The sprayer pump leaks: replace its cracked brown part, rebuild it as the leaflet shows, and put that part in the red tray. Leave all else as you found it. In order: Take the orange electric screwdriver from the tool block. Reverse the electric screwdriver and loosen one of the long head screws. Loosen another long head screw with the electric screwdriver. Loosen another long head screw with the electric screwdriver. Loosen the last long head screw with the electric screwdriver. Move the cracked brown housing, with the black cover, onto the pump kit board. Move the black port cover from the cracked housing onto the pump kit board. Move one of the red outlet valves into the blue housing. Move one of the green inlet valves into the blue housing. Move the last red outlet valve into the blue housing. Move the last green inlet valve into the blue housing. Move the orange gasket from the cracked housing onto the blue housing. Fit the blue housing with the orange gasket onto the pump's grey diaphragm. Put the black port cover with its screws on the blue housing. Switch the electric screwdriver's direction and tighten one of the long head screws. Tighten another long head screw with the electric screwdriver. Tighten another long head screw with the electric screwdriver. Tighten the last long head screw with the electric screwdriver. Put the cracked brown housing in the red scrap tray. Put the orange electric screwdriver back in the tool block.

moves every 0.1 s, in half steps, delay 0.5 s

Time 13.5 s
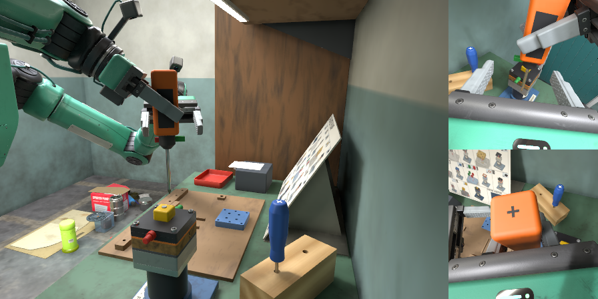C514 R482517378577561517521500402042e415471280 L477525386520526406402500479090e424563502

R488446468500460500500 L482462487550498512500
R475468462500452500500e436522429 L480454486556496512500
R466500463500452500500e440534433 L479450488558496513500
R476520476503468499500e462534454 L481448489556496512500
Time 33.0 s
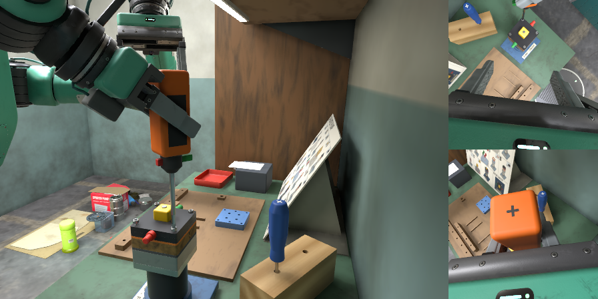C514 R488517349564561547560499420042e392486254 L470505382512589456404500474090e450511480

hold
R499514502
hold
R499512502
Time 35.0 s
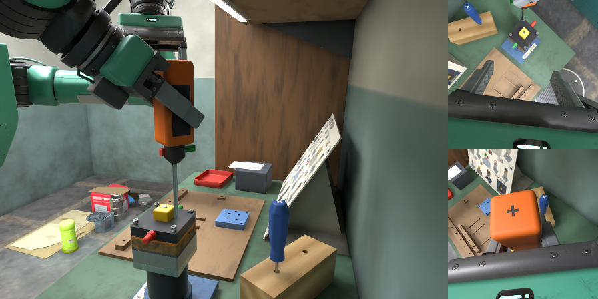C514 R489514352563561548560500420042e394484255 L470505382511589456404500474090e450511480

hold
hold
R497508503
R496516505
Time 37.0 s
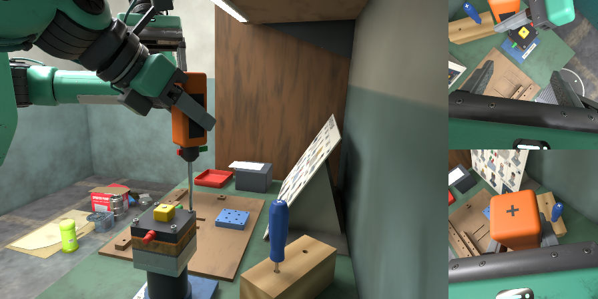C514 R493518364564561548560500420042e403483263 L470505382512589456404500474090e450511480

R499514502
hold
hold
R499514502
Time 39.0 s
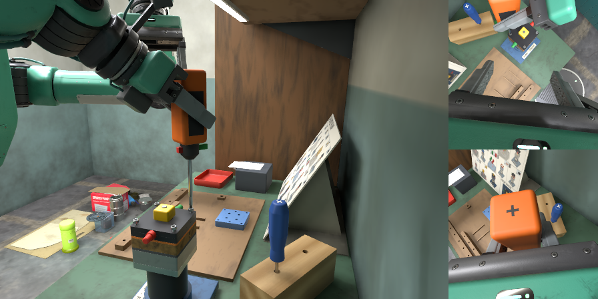C514 R493517364564560548560499420042e403482263 L470505382512589456404500474090e450511480

R499514502
hold
hold
hold
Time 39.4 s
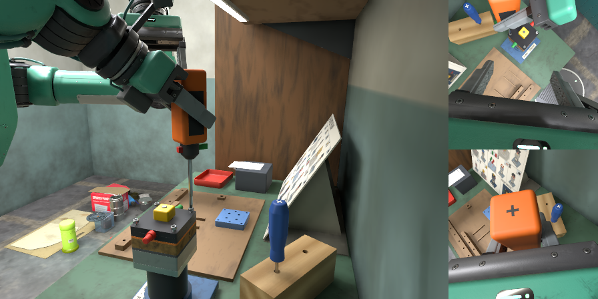C514 R493517364564560548560500420042e403482263 L470505382512589456404500474090e450511480

hold
hold
hold
hold
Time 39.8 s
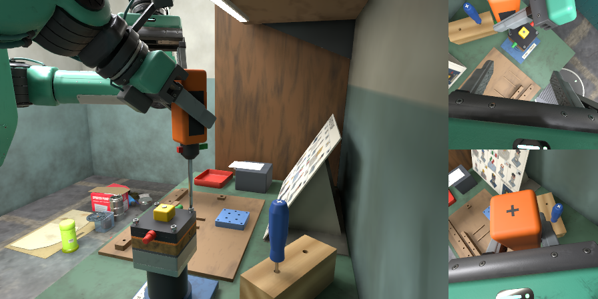C514 R493517364564560548560500420042e403482263 L470505382512589456404500474090e450511480

hold
hold
hold
hold
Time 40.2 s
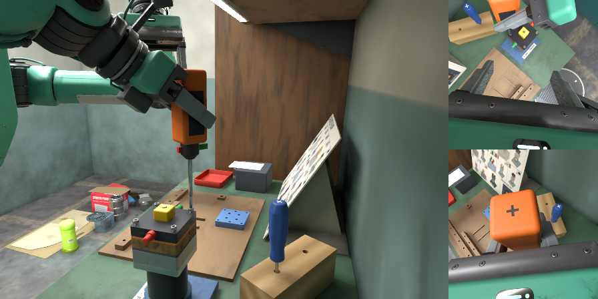C514 R493517364564560548560500420042e403482263 L470505382512589456404500474090e450511480

hold
hold
hold
hold
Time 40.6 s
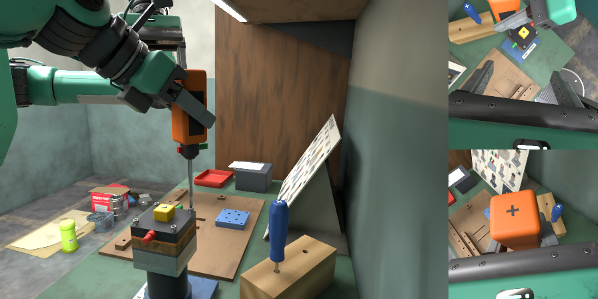C514 R493517364564560548560500420042e403482263 L470505382512589456404500474090e450511480

hold
hold
hold
hold
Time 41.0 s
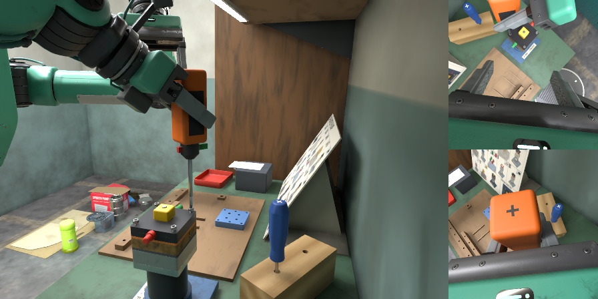C514 R493517364564560548560500420042e403482263 L470505382512589456404500474090e450511480

hold
hold
hold
hold
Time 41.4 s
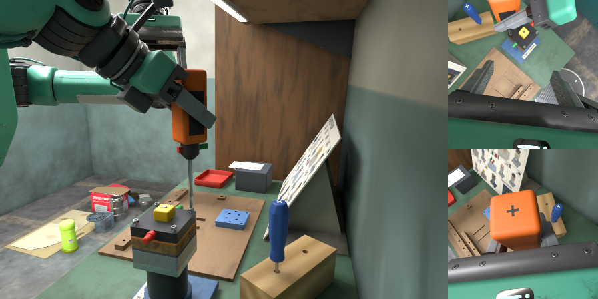C514 R493517364564560548560500420042e403482263 L470505382512589456404500474090e450511480

hold
hold
hold
hold
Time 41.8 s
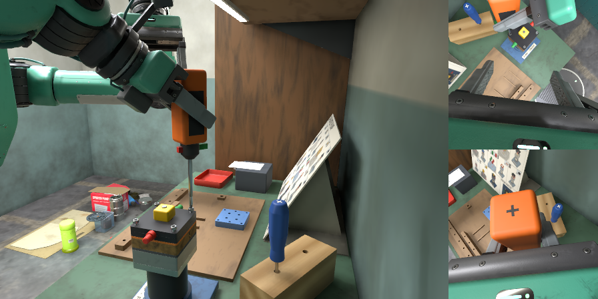C514 R493517364564560548560500420042e403482263 L470505382512589456404500474090e450511480

hold
hold
hold
hold
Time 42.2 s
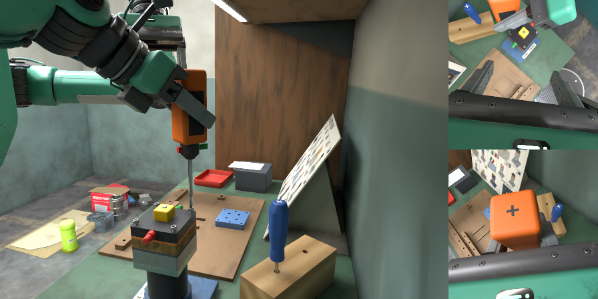C514 R493517364564560548560500420042e403482263 L470505382512589456404500474090e450511480

hold
hold
hold
hold
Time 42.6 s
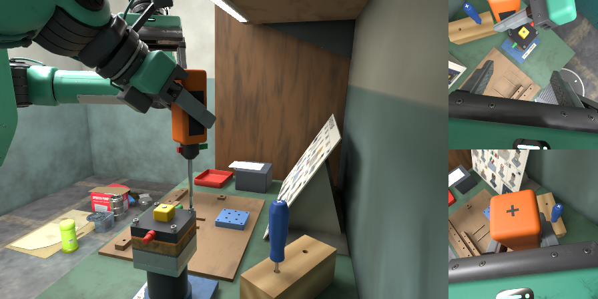C514 R493517364564560548560500420042e403482263 L470505382512589456404500474090e450511480

hold
hold
hold
hold
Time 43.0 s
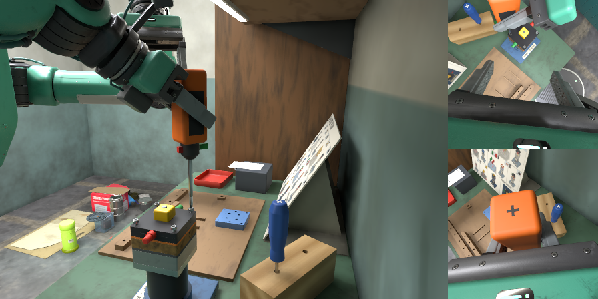C514 R493517364564560548560500420042e403482263 L470505382512589456404500474090e450511480

hold
hold
hold
hold
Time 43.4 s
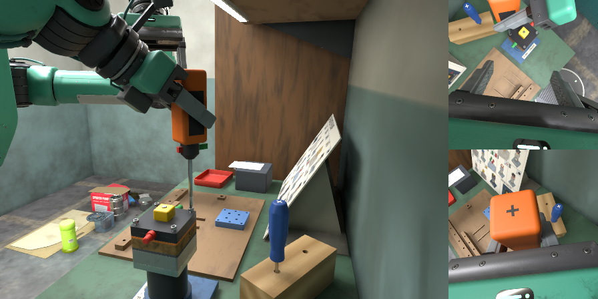C514 R493517364564560548560500420042e403482263 L470505382512589456404500474090e450511480

hold
hold
hold
hold
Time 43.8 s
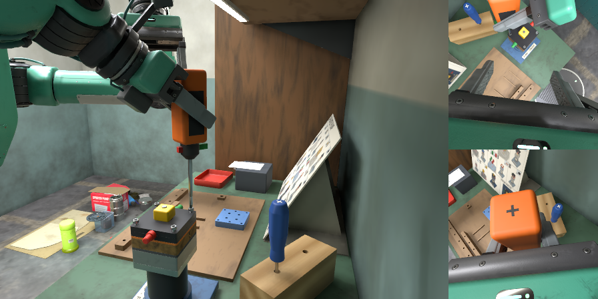C514 R493517364564560548560500420042e403482263 L470505382512589456404500474090e450511480

hold
hold
hold
hold
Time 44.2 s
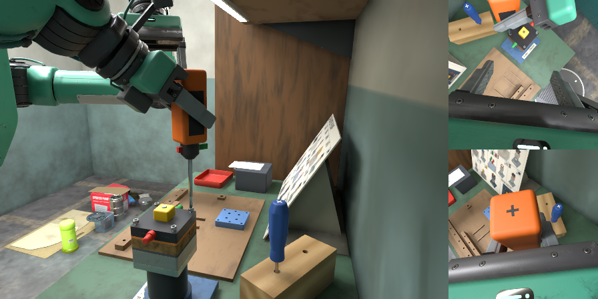C514 R493517364564560548560500420042e403482263 L470505382512589456404500474090e450511480

hold
hold
hold
hold
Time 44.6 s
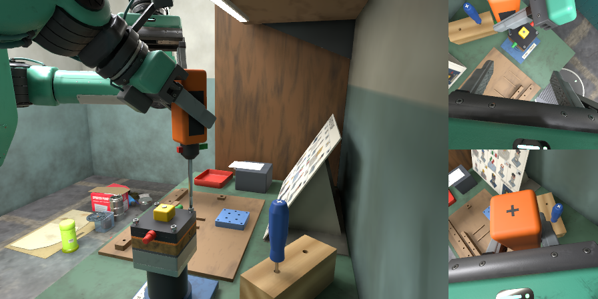C514 R493517364564560548560500420042e403482263 L470505382512589456404500474090e450511480

R497510501
R499494502
R497474501
R483446499
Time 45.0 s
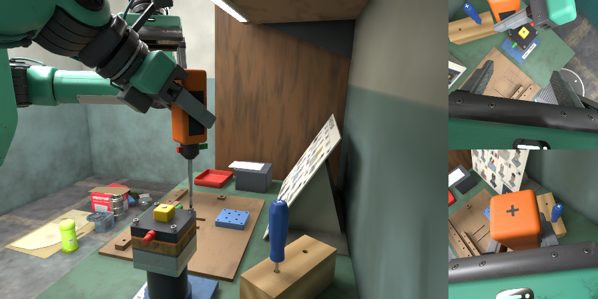C514 R493517364564560548560500420042e403482263 L470505382512589456404500474090e450511480

R460432495 L493498501
R433444487 L483512494495500498500
R411466477e446492464 L474530484489500495500
R406482466e432502456 L477546468481504494500
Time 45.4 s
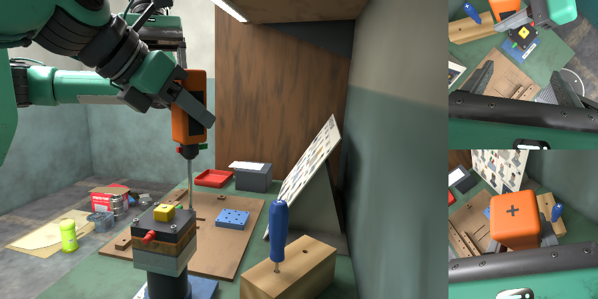C514 R493517364563561548560500420042e403482263 L470505382512589456404500474090e450511480

R412492453e426518451 L483554450475508493500
R423502438e418534447 L492560441480518495500
R435506426e411540449 L500560438492530498500
R452506417e414546457 L506558448508532502500
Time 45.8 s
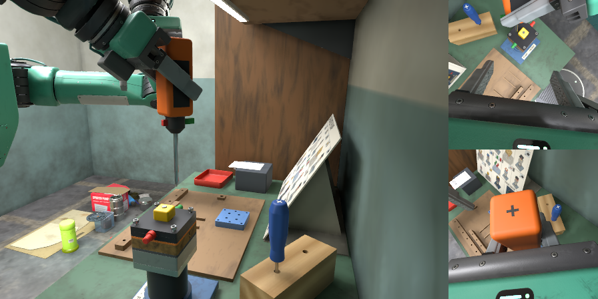C514 R485506363563561547560500420042e398479260 L469506382512588455403500474090e450512480

R469504418e423540467 L509552460522526501500
R484500433 L512542473529522500500
R494494455 L513536482531518499500
R498494479 L514532489534516498500
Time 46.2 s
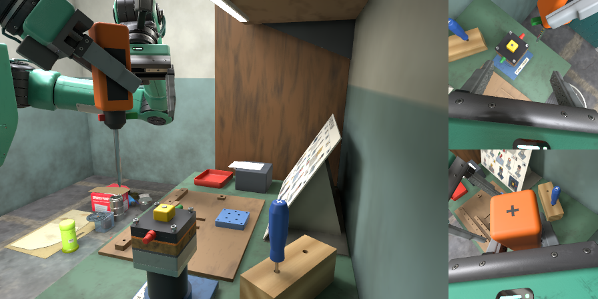C514 R467504352564561547560500420042e381482249 L466517372512580442402501481090e448525480

L516530490535516496500
L516530490533516495500
L517530488534516493500
L519528487532516493500
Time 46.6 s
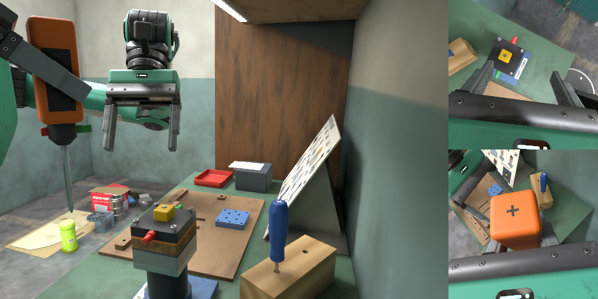C514 R460505335563561548560500420042e364490241 L468529362500587451400500502090e449525469

L519528487529516494500
L516524490522514495500
L511516494515510496500
L507508499506506496500
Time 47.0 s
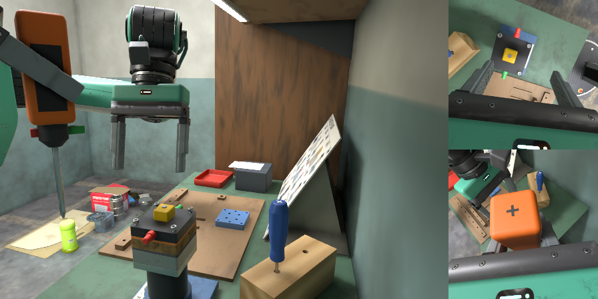C514 R460505332563561547560500420042e362491241 L472537358497597475401500515090e451518456

hold
L497498503
hold
hold
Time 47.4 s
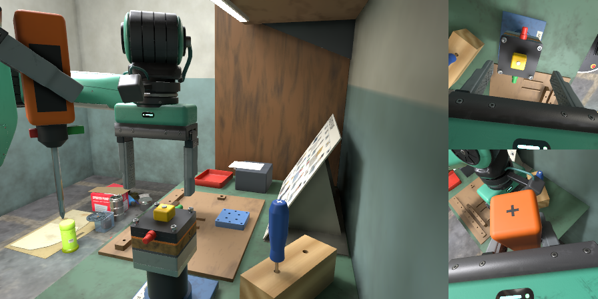C514 R460505332563561547560500420042e362491241 L476543355499600497404500526090e449512443

hold
L499518502
L499540502
L498556504502498501500
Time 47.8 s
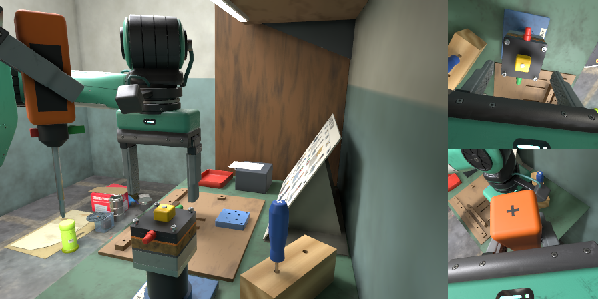C514 R460505332563561547560500420042e362491241 L477544355500600500404500529090e449512441

L499558502
L499552502e497522501
L498540504
L498522504
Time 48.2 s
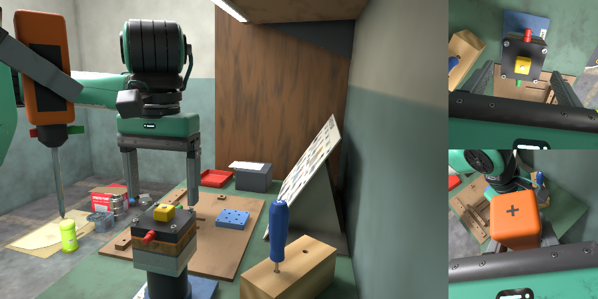C514 R460505332563561548560500420042e362491241 L477547354500600500404500529090e449512441

hold
hold
L497498503500500500460
L497498503500500500460
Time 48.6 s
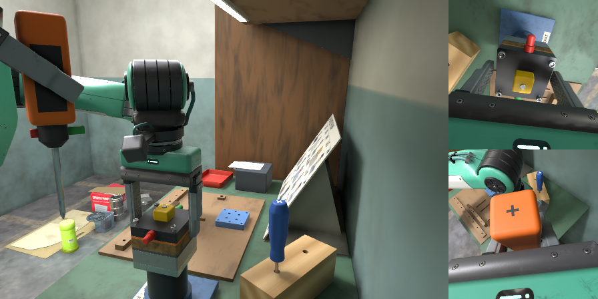C514 R460505332563561548560500420042e362491241 L478559354500600501404500528090e449519442

L498498504500500500460
L497498503500500500490
L497496503498500499490
L497496503498500499490
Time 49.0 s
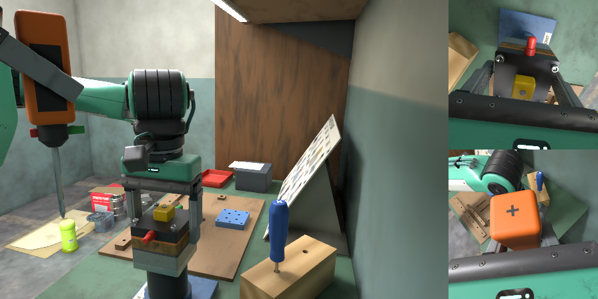C514 R460505332563561548560500420042e362491241 L478561354500600500404500528090e448520442

hold
hold
hold
hold
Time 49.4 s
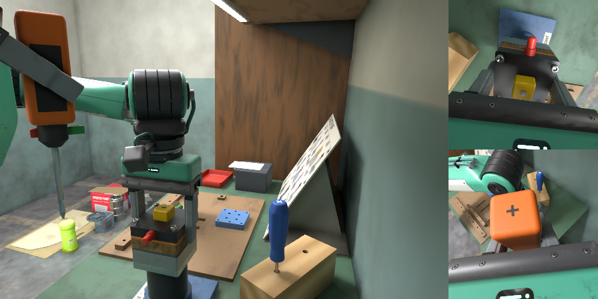C514 R460505332563561548560500420042e362491241 L478561354500600500404500528076e448520442

L497492501
L497484501
L497478503
L498480504
L498482504
L497486503
L497488503
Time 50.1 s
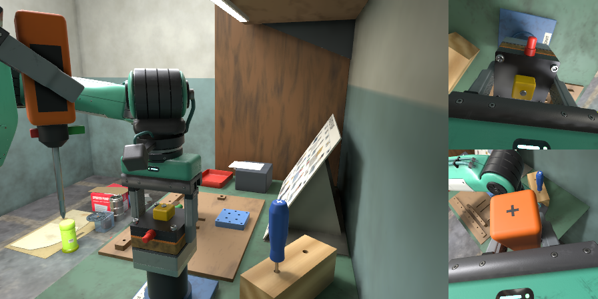C514 R460505332563561548560500420042e362491241 L478561354500600500404500528076e449520442

L497490501
L497490501
L497490503
L498490504
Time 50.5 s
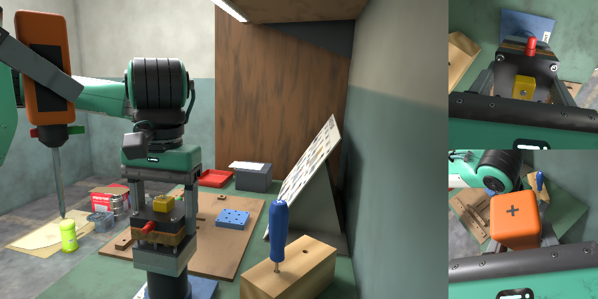C514 R460505332563561548560500420042e362491241 L478557354500600500404500528076e449518442

hold
hold
hold
L497478503
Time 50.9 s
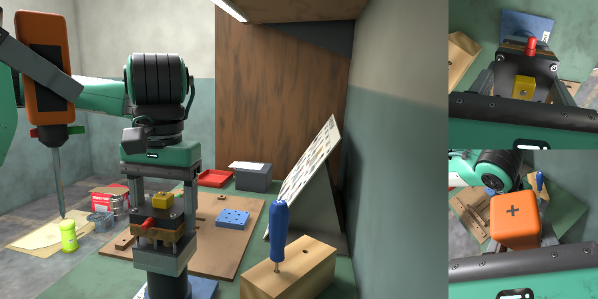C514 R460505332563561548560500420042e362491241 L478556354500600500404500528076e449518442

L498458505
L501446516
L506448531e507458519
L512458556e511456544
L519470579e510476564
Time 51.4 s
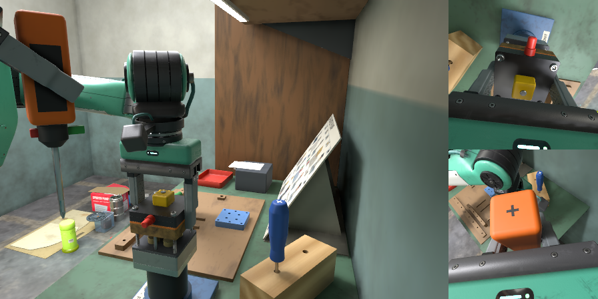C514 R460505332563561548560500420042e362491241 L478555354500600500404500528076e449517442

L525492595e508498578
L530512597
L533532592502502501500
L532548583
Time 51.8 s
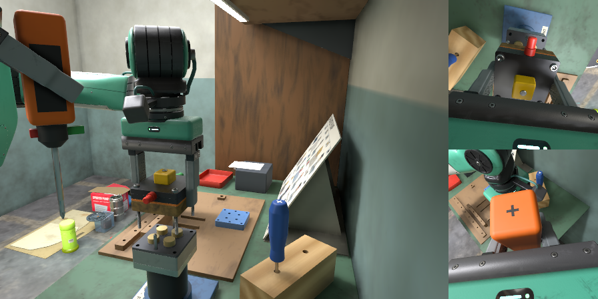C514 R460505332563561548560500420042e362491241 L479546357500600500404500528076e450511444

L531566571
L533574563
L532582556
L530584551e491534529
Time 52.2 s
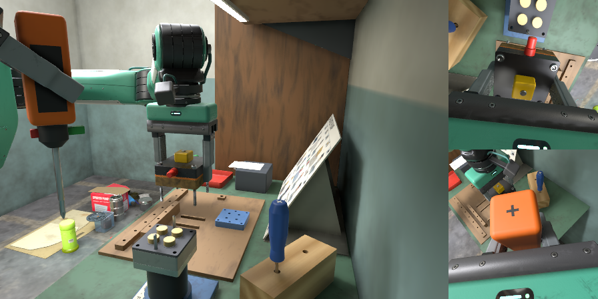C514 R460505332563561548560500420042e362492241 L484545376500600500404500528076e451509462

L527580543
L522570534
L511564520
L502558510
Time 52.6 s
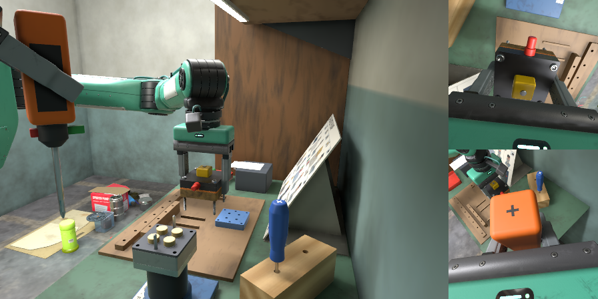C514 R460505332563561548560500420042e362492241 L492558391500600500404500529076e450517474

L498556504e491542491
L497552503e492538490
L497540503
L497526501
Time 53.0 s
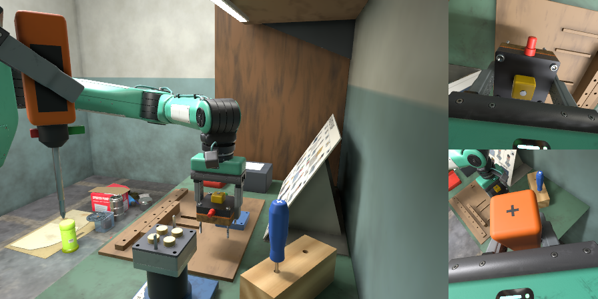C514 R460505332563561547560500420042e362492241 L498576400500600500404500529076e448525479

L497510501
hold
hold
L498502504
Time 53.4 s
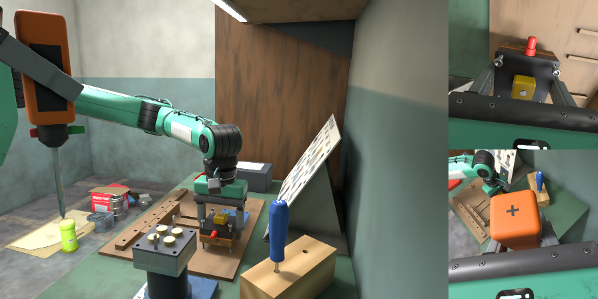C514 R460505332563561547560500420042e362491241 L499589402500600500404500529076e446533479

L498504504
hold
hold
L499498502
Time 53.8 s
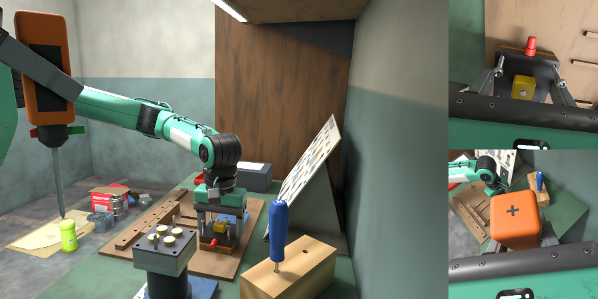C514 R460505332563561548560500420042e362491241 L499593401500600500404500529076e446535478

hold
hold
hold
L497496501
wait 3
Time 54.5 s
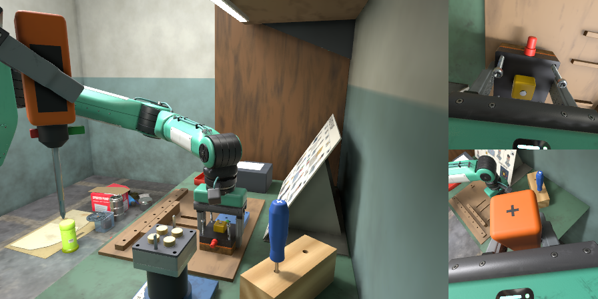C514 R460505332563561547560500420042e362491241 L499593401500600500404500529076e446535478

L498496504500500500510
L498498504
hold
hold
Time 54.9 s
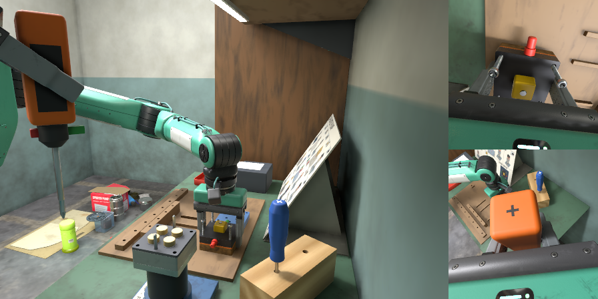C514 R460505332563561548560500420042e362491241 L499593401500600500404500529076e446535478

hold
L497498501
hold
hold
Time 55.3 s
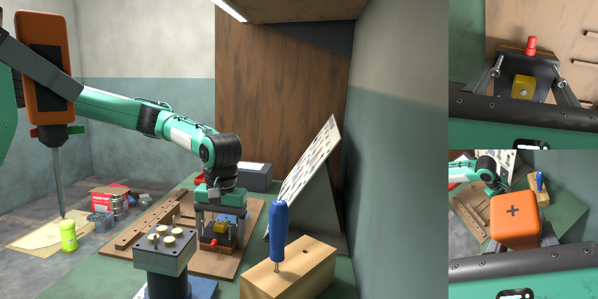C514 R460505332563561548560500420042e362491241 L499593402500600500404500529086e446535478

hold
L498490504
L498480504
L498472504
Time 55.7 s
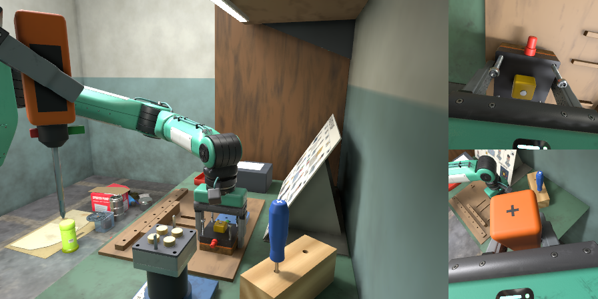C514 R460505332563561547560500420042e362491241 L499593401500600500404500529086e446535478

L497472501
L497482501
hold
hold
L498498504500500500460
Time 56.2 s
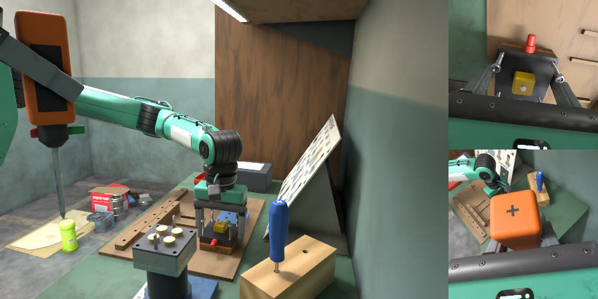C514 R460505332563561548560500420042e362491241 L499591402500600501404500529086e446534479

L497498503500500500460
L497498501500500500460
L497498501500500500490
L499498502498500499490
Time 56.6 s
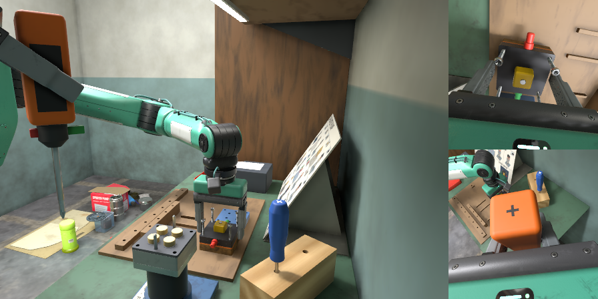C514 R460505332563561548560500420042e362491241 L499588402500600500404500529086e447532479

L499498502498500499490
hold
hold
hold
hold
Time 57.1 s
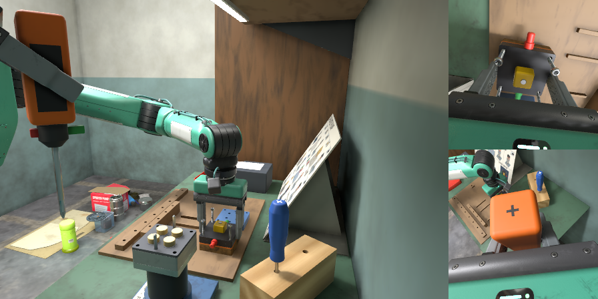C514 R460505332563561548560500420042e362491241 L499588402500600501404500529076e447532479

L497480501
L497462501
L498448504
L498442504
L499446502
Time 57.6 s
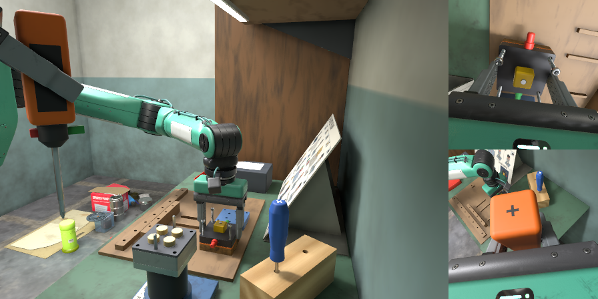C514 R460505332563561548560500420042e362491241 L499588402500600500404500529076e447533479

L497458501
L497474501
hold
hold
